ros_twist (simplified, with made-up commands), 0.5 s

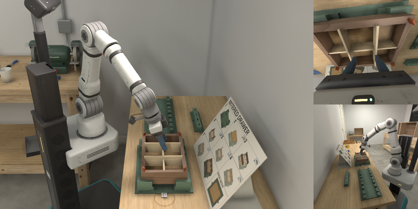R 158 -481 965, 28 -21 -94, 61 80 0, 56. Camera -509 -1266 1717, 55 68 -48, 78 -62 1

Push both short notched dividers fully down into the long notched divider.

twist: {linear: {x: -0.007, y: -0.015, z: -0.004}, angular: {x: 0.00, y: 0.00, z: 0.00}}
gripper: {position: 0.080}
